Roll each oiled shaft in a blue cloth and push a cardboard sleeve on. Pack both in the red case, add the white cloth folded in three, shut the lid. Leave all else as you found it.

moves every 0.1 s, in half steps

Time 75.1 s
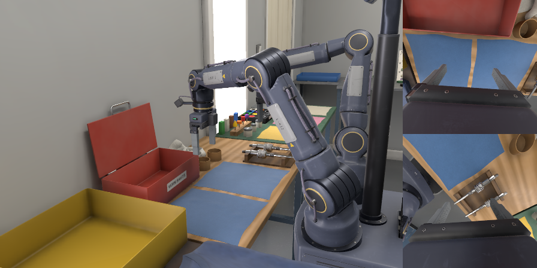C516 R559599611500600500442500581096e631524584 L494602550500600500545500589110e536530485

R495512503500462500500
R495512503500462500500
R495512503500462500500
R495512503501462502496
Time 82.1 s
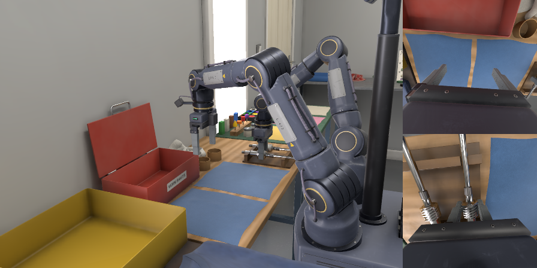C516 R554636616500600500455500411037e613529597 L495602551500600500545500589110e536530485

R498484492
R497476495
R498468496
R500464500
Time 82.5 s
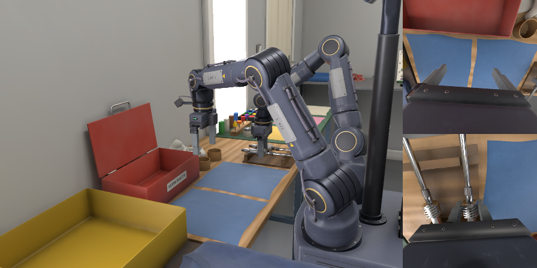C516 R554632616500600500455500411037e614528596 L494602550500600500545500589110e536530485

R500464500
R501472497
R501478497
R501484497
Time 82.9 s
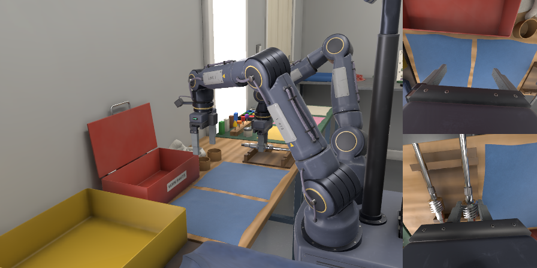C516 R554627616500600500455500411037e617527594 L494602550500600500545500589110e536530485

hold
hold
R502496499
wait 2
R500496496500504500500 L502498495500504500500
